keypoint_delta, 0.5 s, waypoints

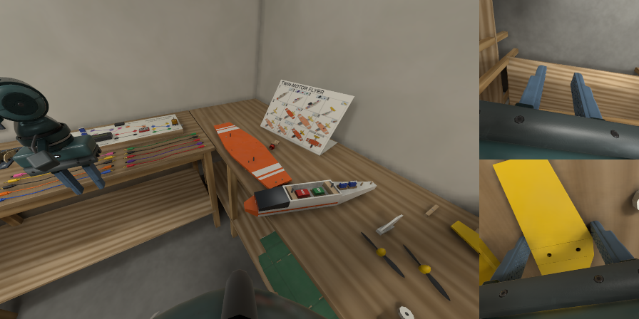R 713 482 156, -4 100 7, -91 -1 -41, 80. L -367 297 276, 0 100 1, -92 1 -40, 34. Base. Head 0 38. Camera 495, 0 62 79, 100 0 0

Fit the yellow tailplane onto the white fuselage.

R458455548498501490503499502 B500500500
